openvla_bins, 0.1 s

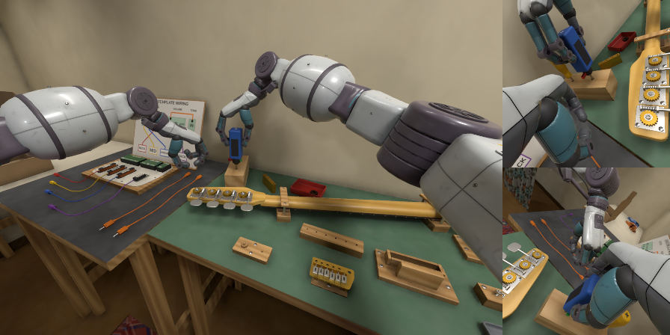R -55 -95 692, -1 88 47, -100 -5 8, 39, tips 28 27 154, 29 87 155, 6 86 154. L -211 -4 696, 1 90 44, -82 26 -51, 2, tips 24 -42 133, 27 -75 135, 9 -54 93. Base. Head -1 26. Camera 400, 0 -90 -44

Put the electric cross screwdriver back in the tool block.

128 128 128 128 128 128 86 129 127 128 128 129 128 128 129 129 128 128 128 128 128 128 4 128 128 128 128 128 128 128 128 128 128 128 128 128 128
